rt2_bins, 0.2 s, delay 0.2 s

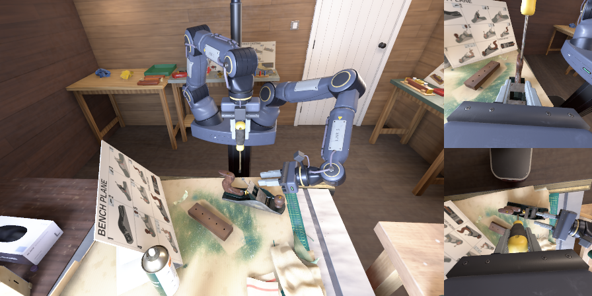R 484 110 307, 0 0 -100, -14 99 0, 32. L 498 197 136, -10 -92 -37, -99 10 0, 30. Base. Camera 1038 204 670, -77 -22 -59, -24 97 -5

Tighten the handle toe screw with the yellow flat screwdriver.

0 127 125 120 133 128 127 254 128 128 128 128 128 128 185 128 128 128
